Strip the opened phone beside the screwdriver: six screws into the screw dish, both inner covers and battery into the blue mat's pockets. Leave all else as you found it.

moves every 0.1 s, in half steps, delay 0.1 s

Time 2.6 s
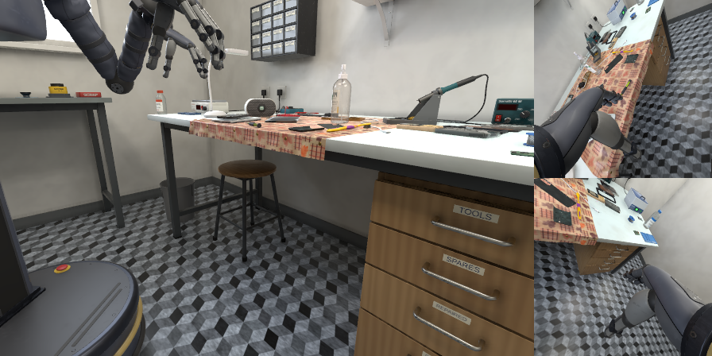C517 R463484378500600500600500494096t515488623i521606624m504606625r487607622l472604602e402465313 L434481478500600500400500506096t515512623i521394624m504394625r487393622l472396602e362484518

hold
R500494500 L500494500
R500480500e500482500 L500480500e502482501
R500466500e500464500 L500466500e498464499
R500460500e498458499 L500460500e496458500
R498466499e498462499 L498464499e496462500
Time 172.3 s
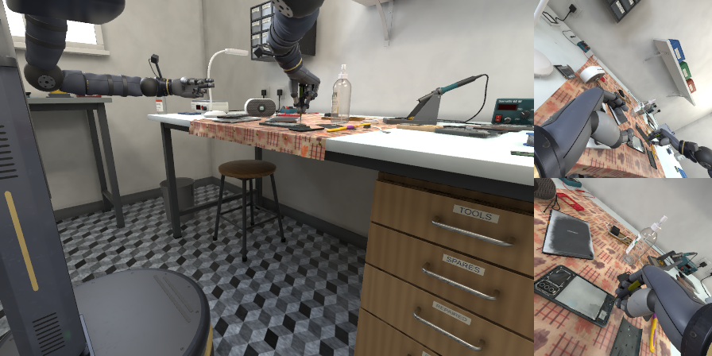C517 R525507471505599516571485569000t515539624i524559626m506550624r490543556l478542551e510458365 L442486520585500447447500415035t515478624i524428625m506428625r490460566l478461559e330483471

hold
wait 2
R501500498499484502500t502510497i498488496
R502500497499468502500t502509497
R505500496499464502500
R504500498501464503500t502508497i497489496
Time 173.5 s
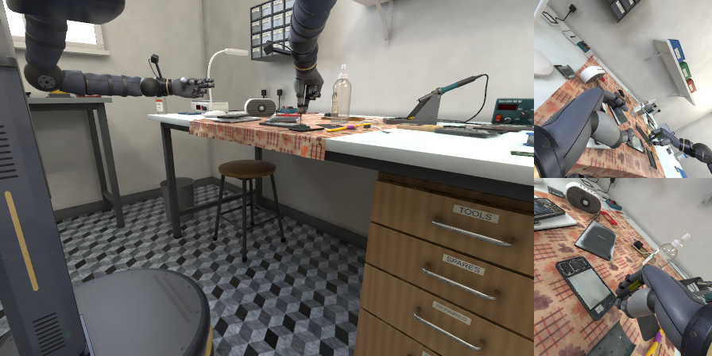C517 R526508471497599516537487592001t515538624i524559626m506550624r490543556l478542551e515449362 L442486520585500447447500415035t515478624i524428625m506428625r490460566l478461559e330483471

hold
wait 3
R497500501
hold
R497500501
hold
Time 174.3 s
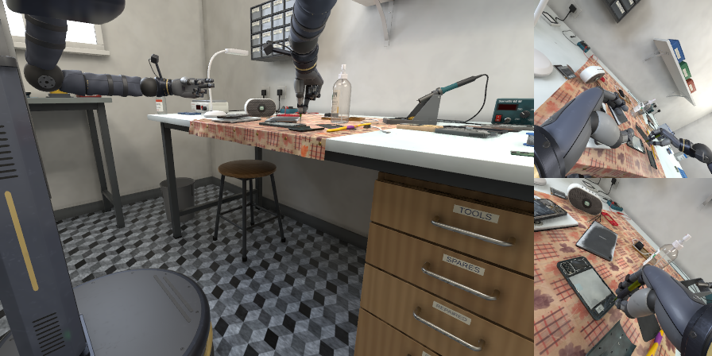C517 R526508471497599516536487592001t515538624i524559626m506549625r490543556l478542551e515449361 L442486520585500447447500415035t515478624i524428625m506428625r490460566l478461559e330483471

hold
hold
hold
hold
Rt501508498
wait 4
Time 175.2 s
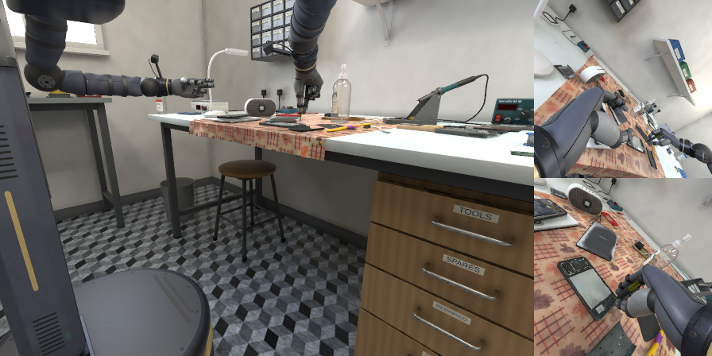C517 R525508471497599516536486592001t515538624i524559626m506549625r490543556l478542551e515449361 L442486520585500447447500415035t515478624i524428625m506428625r490460566l478461559e330483471

R502502501
R502504501
R500504500
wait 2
Rt501511496i498488496
Rt502512496m500501500
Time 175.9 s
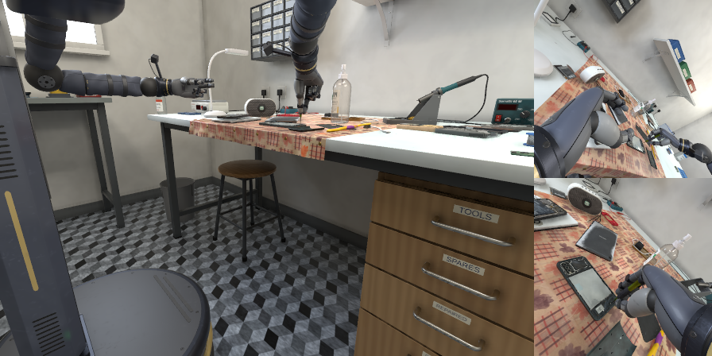C517 R526508471497599516536486592001t515538624i523559626m506549625r490543556l478542551e515449362 L442486520585500447447500415035t515478624i524428625m506428625r490460566l478461559e330483471

hold
Ri498487495
hold
hold
hold
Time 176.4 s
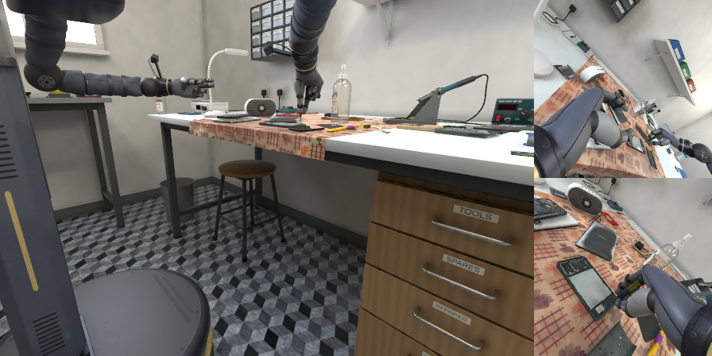C517 R526508471497599516536486592000t515539624i525558626m506550624r490543556l478542551e515449362 L442486520585500447447500415035t515478624i524428625m506428625r490460566l478461559e330483471

hold
R498504499
hold
hold
R498504499
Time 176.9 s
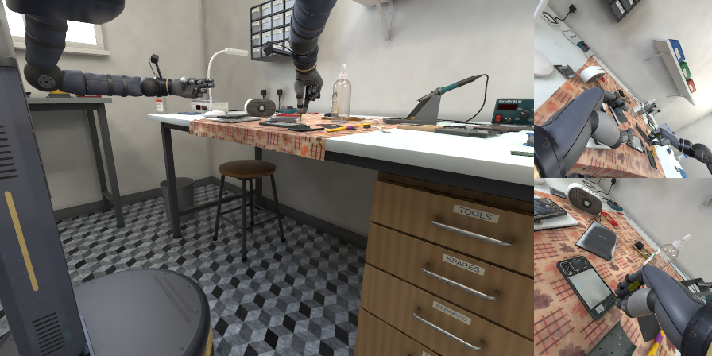C517 R526508471497599516536486592000t514539624i525558626m506550624r490543556l478542551e515449362 L442486520585500447447500415035t515478624i524428625m506428625r490460566l478461559e330483471

hold
hold
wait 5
R499504497
hold
hold
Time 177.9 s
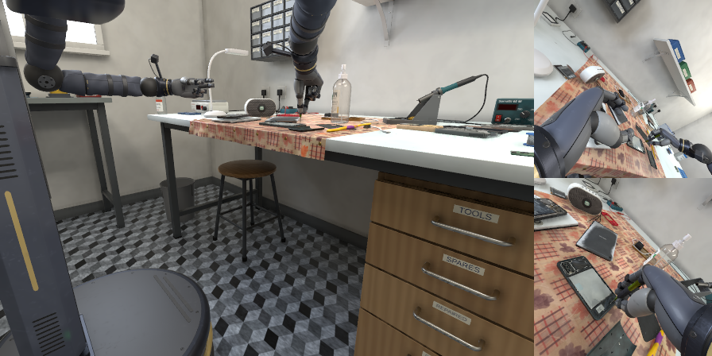C517 R526508471497599516536486592000t514539624i525558626m506550625r490543556l478542551e515449361 L442486520585500447447500415035t515478624i524428625m506428625r490460566l478461559e330483471

hold
hold
hold
hold
hold
hold
hold
Rt503512496
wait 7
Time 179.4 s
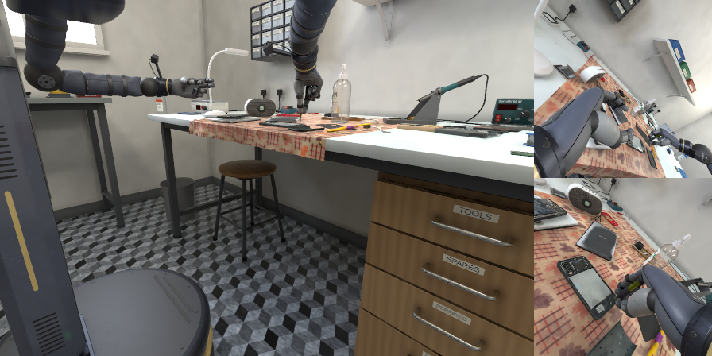C517 R525508470497599516536486592000t514539624i525558626m506550625r490543556l478542551e515449361 L442486520585500447447500415035t515478624i524428625m506428625r490460566l478461559e330483471

hold
R499504497
hold
hold
Rt504511496i496487495m501499500
hold
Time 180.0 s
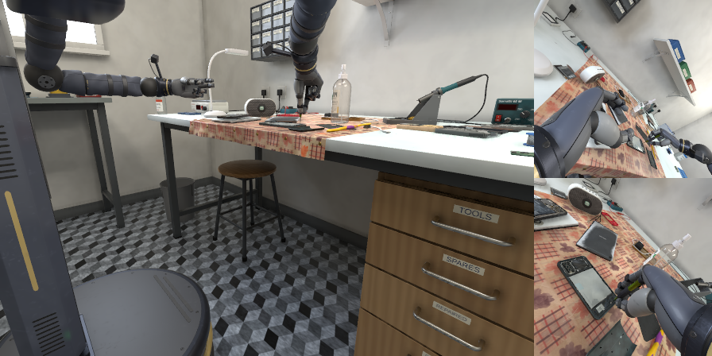C517 R525508470497599516536486592000t514539624i525558626m506550625r490543556l478542551e515449361 L442486520585500447447500415035t515478624i524428625m506428625r490460566l478461559e330483471

hold
hold
Rt503512496i497488496m500501501
hold
R501510498
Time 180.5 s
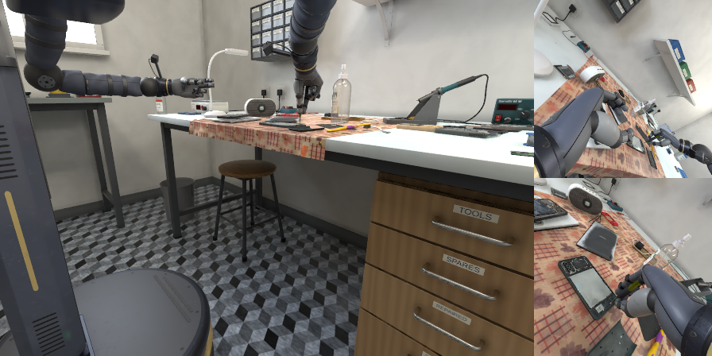C517 R525508470497599516536486592000t515539624i524559626m506549625r490543556l478542551e515449361 L442486520585500447447500415035t515478624i524428625m506428625r490460566l478461559e330483471

R501520498e500500504
R501522498
hold
hold
hold
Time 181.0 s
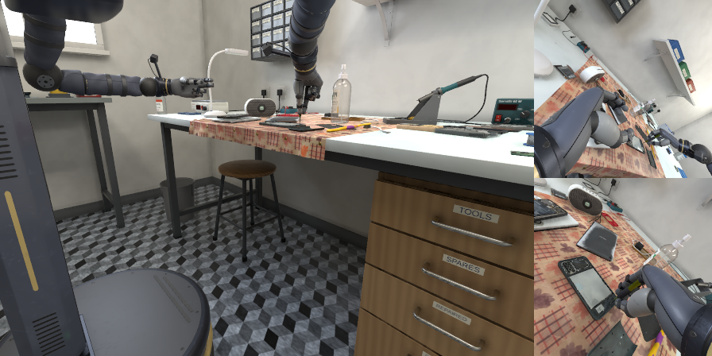C517 R525508470497599517536485592000t515538624i523559626m506549625r490543556l478542551e515448361 L441486519585500447447500415035t515478624i524428625m506428625r490460566l478461559e330483471

hold
hold
hold
R501522498497496501500
R501522498497492501500
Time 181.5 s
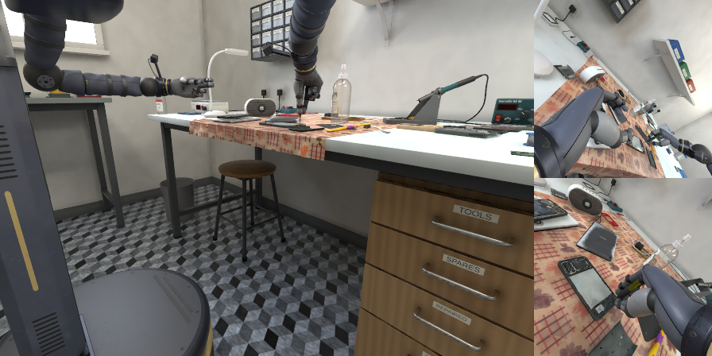C517 R525508470497599517536485592000t515538624i523559626m506549625r490543556l478542551e515448361 L441486519585500447447500415035t515478624i524428625m506428625r490460566l478461559e330483471

R502522497497484501500
R502522497497478501500
R502522497496472502500
R502522497496468502500t501512496i498487495m500503501
R504522498497464501500
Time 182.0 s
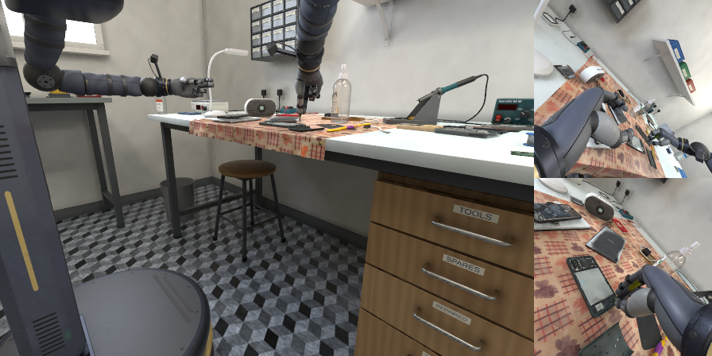C517 R525508470494599516520486597000t516538624i523559626m506548625r490543556l478542551e517444363 L441486519585500447447500415035t515478624i524428625m506428625r490460566l478461559e330483471

R502522497497460501500
R501522498497458501500
R501522498497456501500t501512496m500501500
R501522498497456501500
R501522498497458501500
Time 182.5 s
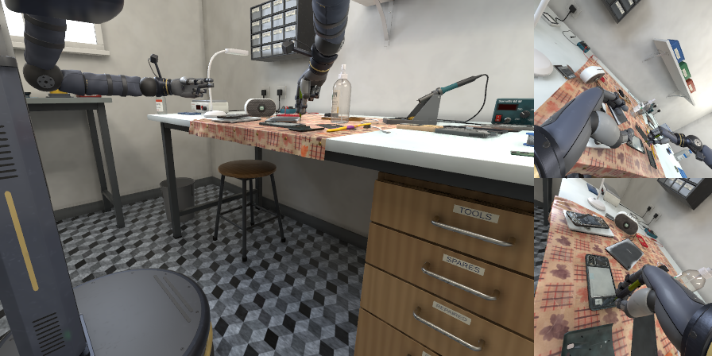C517 R526508471489599512484486598001t515538624i524558626m506550625r490543556l478542551e517444369 L441486519585500447447500415035t515478624i524428625m506428625r490460566l478461559e330483471

R501522498497460501500t501514495i498491497m500495497
R501522498498464499500
R501520498498468499500
R501520498497474501500
R501520498497482501500
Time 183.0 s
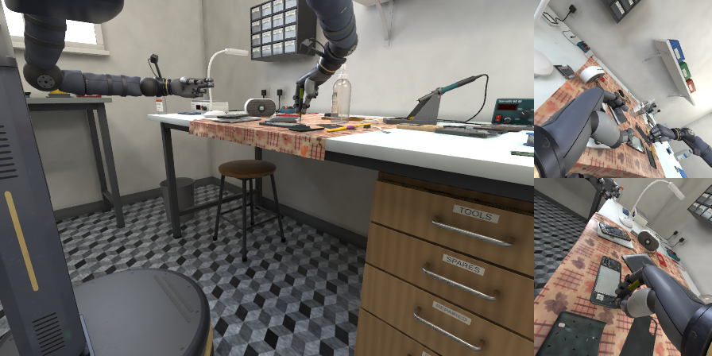C517 R526508471486599508451486586000t515539624i524559626m506548623r490543556l478542551e516446379 L441486519585500447447500415035t515478624i524428625m506428625r490460566l478461559e330483471

R499520497497488501500
R499520497498492499500
hold
hold
R499520497497500501500
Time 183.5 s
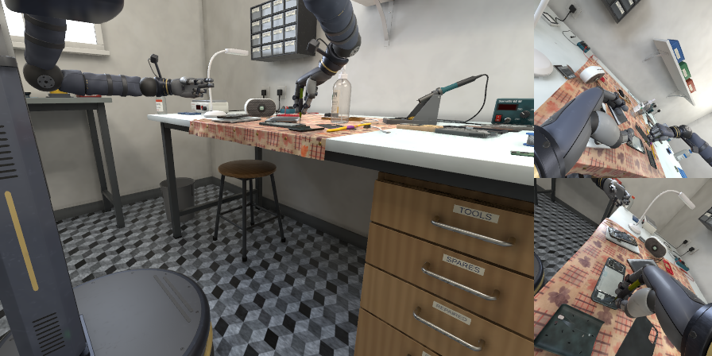C517 R526508471485599507443486581000t515539624i524559626m506548623r490543556l478542551e515446383 L441486519585500447447500415035t515478624i524428625m506428625r490460566l478461559e330483471

hold
hold
hold
hold
Rt501507498i499495499m500499500
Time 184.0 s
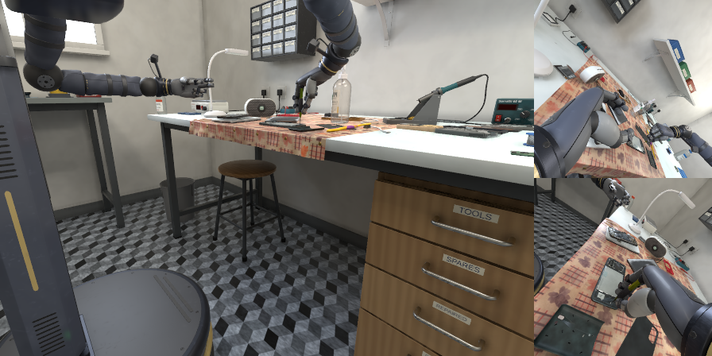C517 R526508471485599506443486581000t515539624i524559626m506548623r490543556l478542551e515446384 L441486519585500447447500415035t515478624i524428625m506428625r490460566l478461559e330483471

Rt500501500i500499500m500500501
Rt500498500i500501500m500502500
Rt500497500i500502500m500503500
Rt500496500i499504500m500505500
Rt500495500i499504499m500510501r500499502l500499501
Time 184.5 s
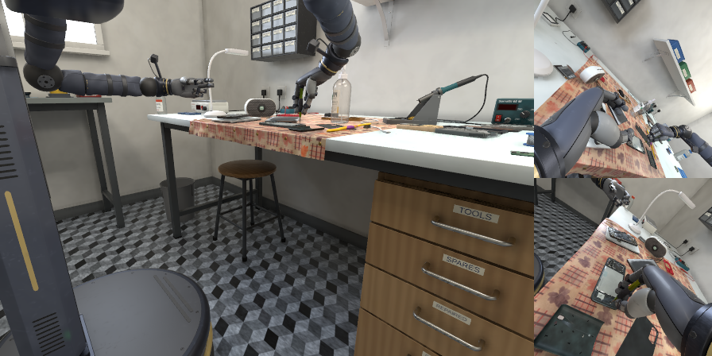C517 R526508471485599506443486581003t515537624i525561627m506548623r490543556l478542551e515446384 L441486520585500447447500415035t515478624i524428625m506428625r490460566l478461559e330483471

Rt500497500i499502499m500513502r500499504l501498503
Ri500499499m500513502l501498506
Rm500506501r500499506l500499503
Ri500498500m500500501
R500522496498516499500r500499505l500500502
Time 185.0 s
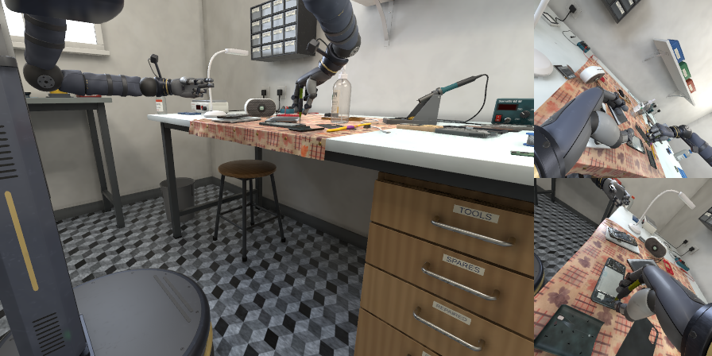C517 R526508471485599506443486581015t515533624i524563626m506564625r490541561l478540556e515446384 L441486520585500447447500415035t515478624i524428625m506428625r490460566l478461559e330483471

R500522496498552499500i500499500r500499503e510502433
R498522492497574501500r500500502e515492414
R495522490499566502500r500500501l500500502e513482432
R495522492499552502500e510478459
R496522495499546502500e507480474
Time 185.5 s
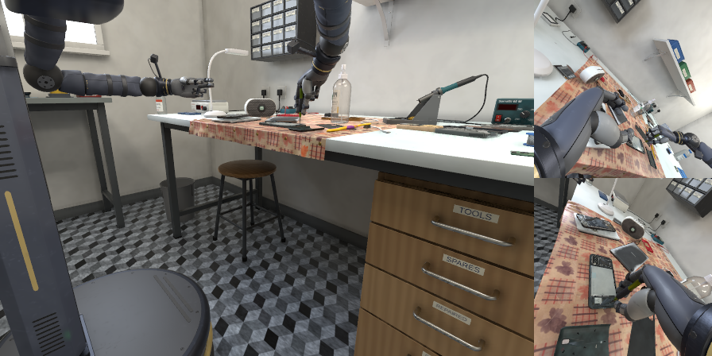C517 R526508471489599512483486597014t515533624i524562626m506562625r490540566l478540558e518443369 L441486519585500447447500415035t515478624i524428625m506428625r490460566l478461559e330483471

R494522494499546502500l501500501e501498477
R493522493497546501500e491522477
R493522493497546501500l501499501e483538482
R496522495497546501500e477548488
R496522495497548501500e474552493
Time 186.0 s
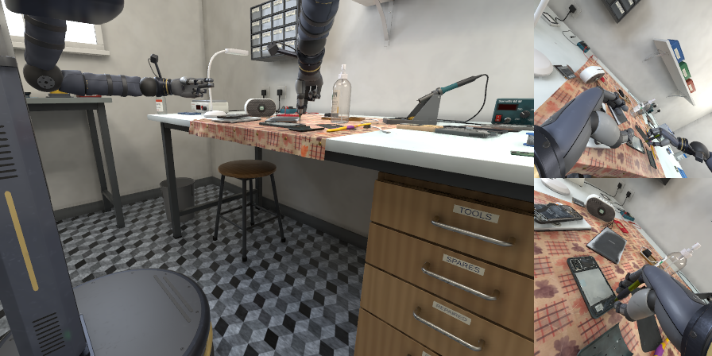C517 R525508471495598517526485596014t515533624i524562626m506562625r490540566l479540559e518444363 L441486519585500447447500415035t515478624i524428625m506428625r490460566l478461559e330483471

R495524497497560501500e469560504
R495524497497582501500e460572524
R494522498497596501500
R496522500499600502500
R494522501499602502500e445558593
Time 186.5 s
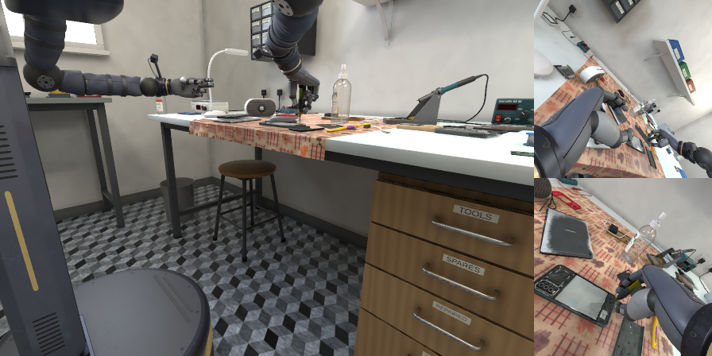C517 R525508471506598517579485560014t515533624i524562626m506562625r490540566l479539560e509460367 L441486519585500447447500415035t515478624i524428625m506428625r490460566l478461559e330483471

R493522503496602502500e444542609
R493522503496578502500
R496522500497538501500
hold
hold
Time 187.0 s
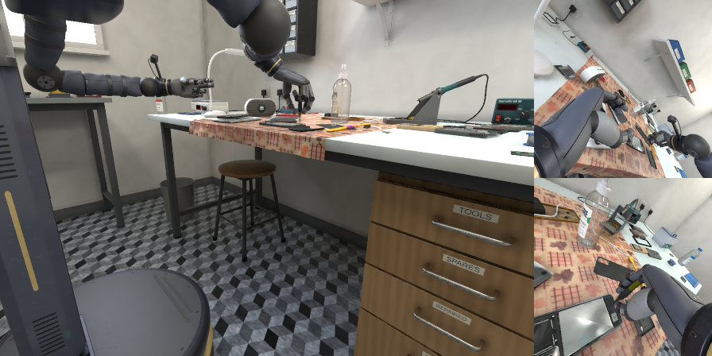C517 R524508472515598509599485492014t515533624i524562626m506562625r490540566l479539560e498469388 L441486520585500447447500415035t515478624i524428625m506428625r490460566l478461559e330483471

R499520497496500502500
hold
hold
hold
hold
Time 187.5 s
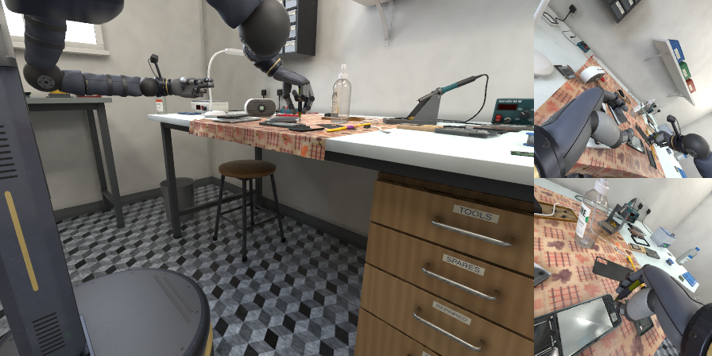C517 R524508471516598509599485491014t515533624i524562626m506562625r490540566l479539560e498469389 L441486520585500447447500415035t515478624i524428625m506428625r490460566l478461559e330483471

hold
hold
Rt500503500i500495500m500495500
Rt500504500
Rt500504500i500494500m500494500
Rt500504500i500499499m500494499
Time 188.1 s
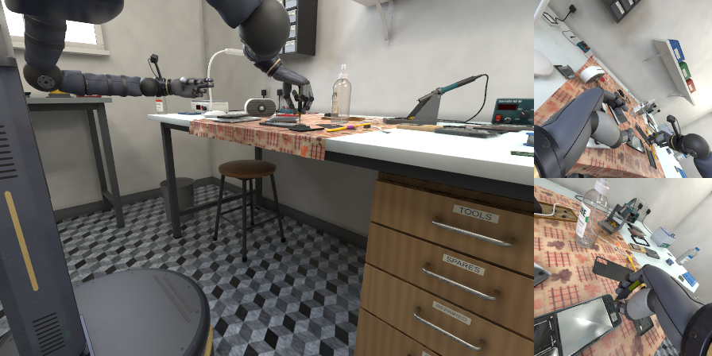C517 R524508471516598509599485491009t515535624i524559626m506558626r490540566l479539560e498469389 L441486520585500447447500415035t515478624i524428625m506428625r490460566l478461559e330483471

Rt500499500m500494499
Rt501504499i499495499m500498499l500500499
Rt501510497i498491498m500497498r500500497l500500498
Rt502515495i498489497m500496497l501500497
Rm500495497r500500497
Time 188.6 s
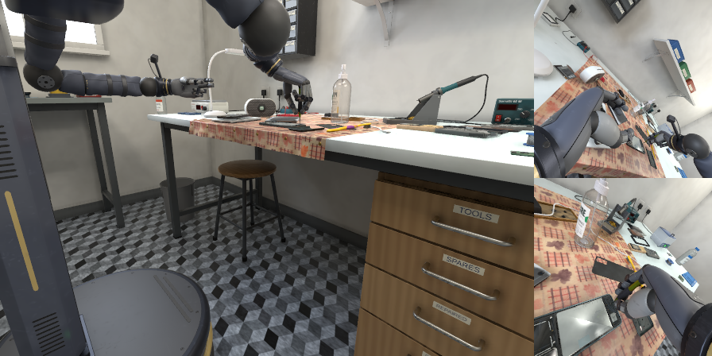C517 R524508471516598509598485491005t515537624i524558626m506555625r490540565l479539559e498469389 L441486519585500447447500415035t515478624i524428625m506428625r490460566l478461559e330483471

Rt502514495m500495497r500500497l501500497
Ri497490497r500500497
Rr500500497l500500498
Rm499496498r500500497l500500498
hold
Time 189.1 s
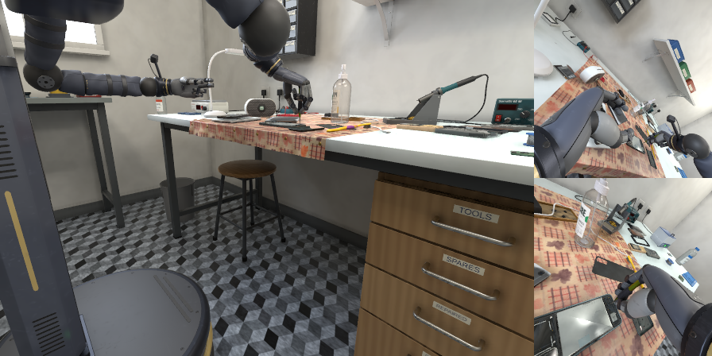C517 R524508471516598509598485491003t515538624i524557626m506554624r490540560l479539555e498469389 L441486519585500447447500415035t515478624i524428625m506428625r490460566l478461559e330483471

Rr500501497l500501498
R502520497499494502500
R502520497498486503500
R502520497498476503500i498490496m500496499r499501499l500501499
R502522494499468502500
R502522494499460502500
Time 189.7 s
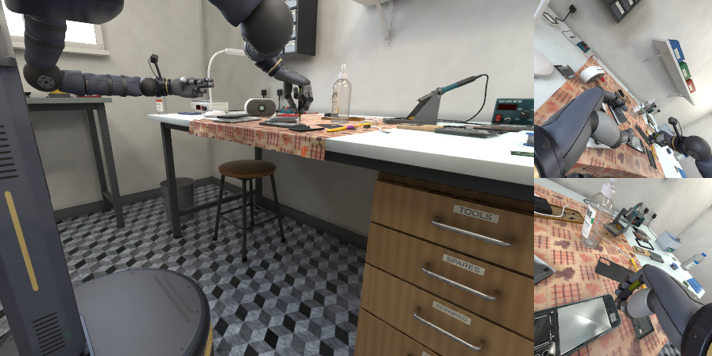C517 R524508471515598510599485502002t515538624i524557626m505553624r490541557l479540552e499468385 L441486520585500447447500415035t515478624i524428625m506428625r490460566l478461559e330483471

R503520495496454502500m500496497r500502499l500501499
R503522495496450502500e526478448
R503522495499450502500
R502520494499450502500t499514495m500499500
R503520495498450503500
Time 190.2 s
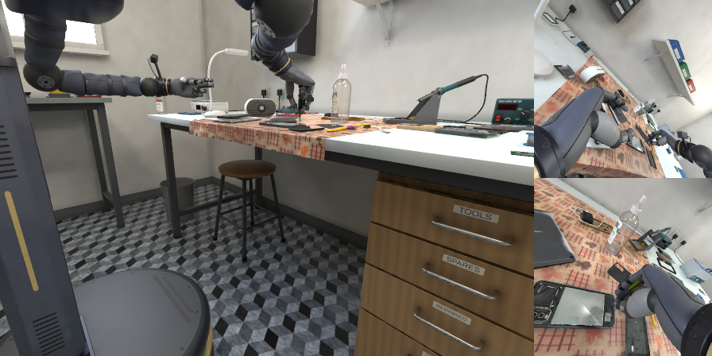C517 R524508471510598515589485542001t517537624i524557626m505550622r490543556l478542551e506463372 L441486519585500447447500415035t515478624i524428625m506428625r490460566l478461559e330483471

R505520496498450503500
R503522495497450501500t497514495m501501501
R503522495497450501500e522464476
R503522495496450502500
R505522496498450503500
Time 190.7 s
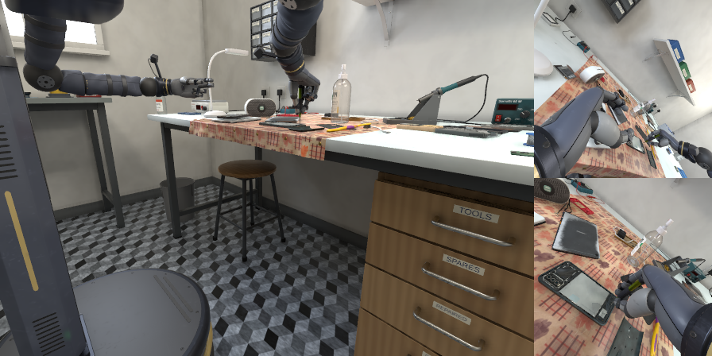C517 R525508471502598517560485579000t518538624i524557626m506550623r490543556l478542551e512455363 L441486519585500447447500415035t515478624i524428625m506428625r490460566l478461559e330483471

R505522496498452503500
R503522495497452501500
R503522495497452501500t496513495
R505522496497454501500
R507522497497456501500
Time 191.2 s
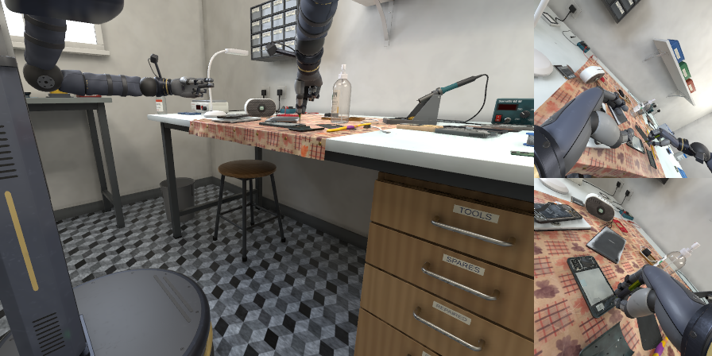C517 R525508471494599516518485597000t517538624i525557626m506550623r490543556l478542551e518442363 L441486519585500447447500415035t515478624i524428625m506428625r490460566l478461559e330483471

R506522499497454501500
R504522498497452501500t502512496m500499499
R502522497497450501500
R501522498497448501500
R501522498497454501500
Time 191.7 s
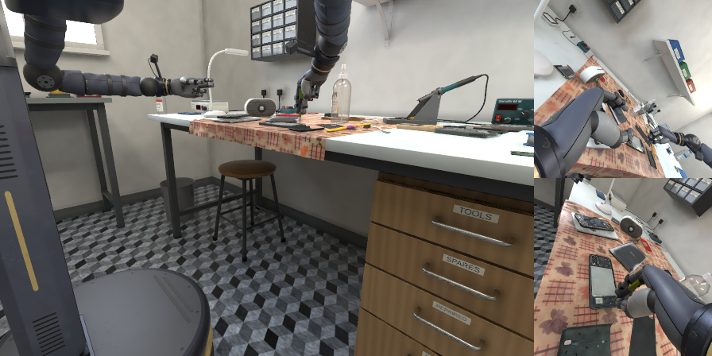C517 R526508471488599512476485596000t515539624i525559627m506549622r490543556l478542551e518444370 L441486519585500447447500415035t515478624i524428625m506428625r490460566l478461559e330483471

R501522498497460501500
R499522497497468501500
R499522497497476501500t501511496i498490497
R499522497497486501500t501505499i499495499
Rt500499500i500501500
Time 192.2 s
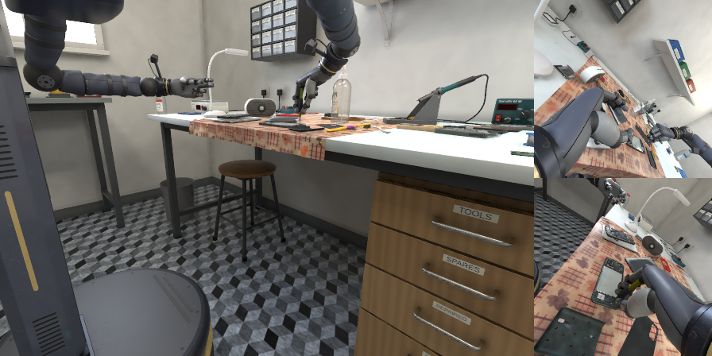C517 R526508471485599508445485582000t515539624i525559627m506549622r490543556l478542551e516446382 L441486519585500447447500415035t515478624i524428625m506428625r490460566l478461559e330483471

Rt500498500i500502500m500502500
Rt500497499i499503499m500504500
Rt500496500i499504500m500505501
Rm500505501
Rt500499500i500502500m500504501
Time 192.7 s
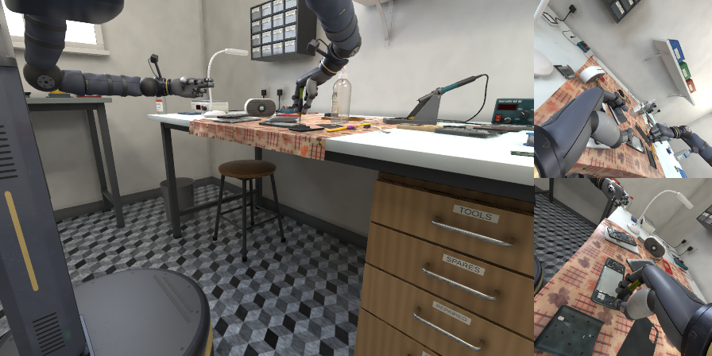C517 R526508471484599507444485581006t515536623i524562626m506551622r490543556l478542551e516446383 L441486519585500447447500415035t515478624i524428625m506428625r490460566l478461559e330483471

Rm501504501
R499522494496526500500e506500466
R499522494496562500500e513496425
R498522492498572499500m500499500e514486423
R494522491500558500500t500499501i500499500m500502501r500500503l500499503e511476445
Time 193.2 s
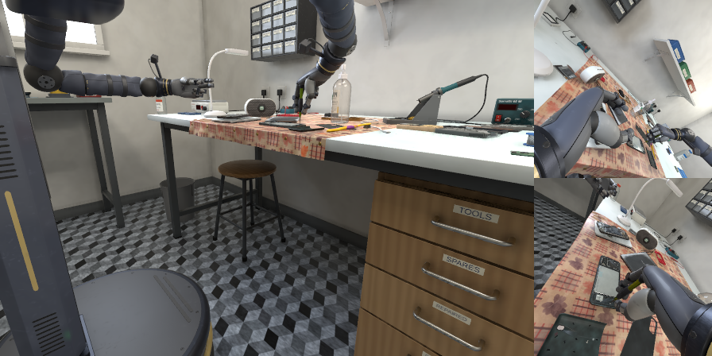C517 R526508471487599509463486592010t515535623i524564626m507556623r490543556l478542551e517444375 L441486520585500447447500415035t515478624i524428625m506428625r490460566l478461559e330483471

R495522492499546502500t500498500i500498499m500504501r500499504
R496522495497542501500t500498500m500505501r500497505l501498506
R494522494497540501500t500499500i500498499m500503501r500498505e503492485
R493522493499540502500r500500504l500500503e493520481
R494522494498542503500m500501501r500501503l500500502e486538481
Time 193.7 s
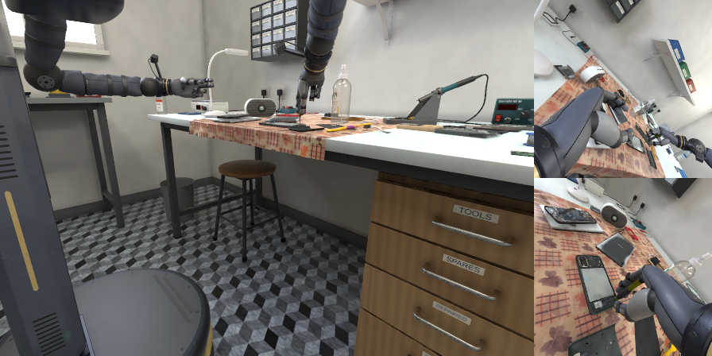C517 R526508471493599515508485599013t515533624i524562625m507560624r490540562l479539556e520437366 L441486520585500447447500415035t515478624i524428625m506428625r490460566l478461559e330483471

R496522495496544502500r500500502l500500502
R498522496497544501500r500500502
R498522496497548501500
R495524497497568501500r500499501
R495522497497590501500r500499501e459574538
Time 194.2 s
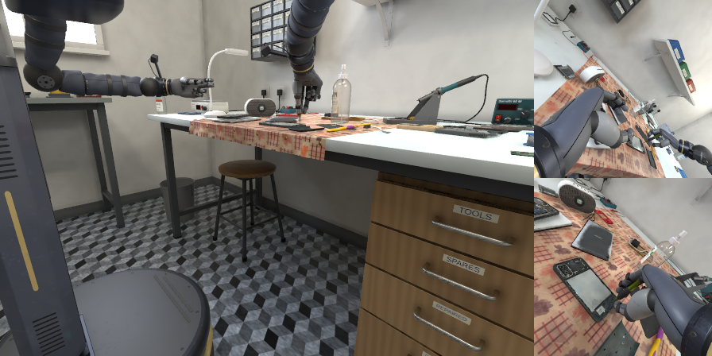C517 R525508471499598518547485587014t515533624i524562625m507561625r490541565l478540559e516448362 L441486520585500447447500415035t515478624i524428625m506428625r490460566l478461559e330483471

R494522498497600501500e457568563
R494522501497600501500e452562586
R494522501497600501500e447554601
R494522501497594501500e446540603
R493522500496560502500
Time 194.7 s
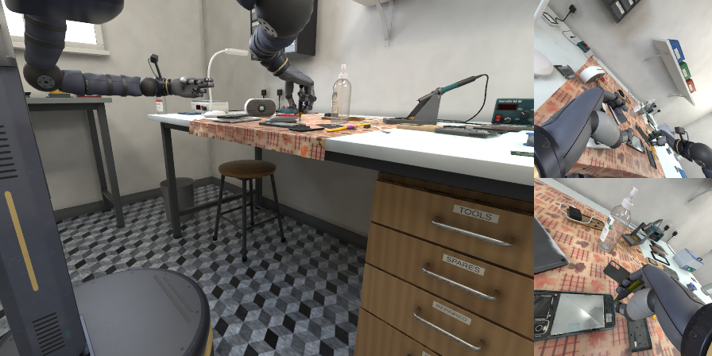C517 R525508471513598513597485517014t515533624i524562625m507561625r490540566l478540559e504464380 L441486519585500447447500415035t515478624i524428625m506428625r490460566l478461559e330483471

hold
R500522496497504501500
hold
hold
hold
